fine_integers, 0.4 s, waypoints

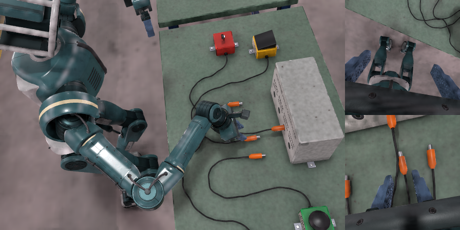R 550 -312 894, 49 -7 -87, -13 -99 1, 34. L 353 -4 1227, 0 0 -100, 0 -100 0, 110. Base. Camera 345 -785 1945, 0 51 -86, 95 -26 -16
55033,-31182,89442,29884,-1966,7909,3448,35288,-413,122674,31399,26,8,11000,0,0,0

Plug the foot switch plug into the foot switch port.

57371,-34336,87401,29722,-1500,8568,3448,35275,-417,122678,31401,24,13,11000,-6,-1,-1
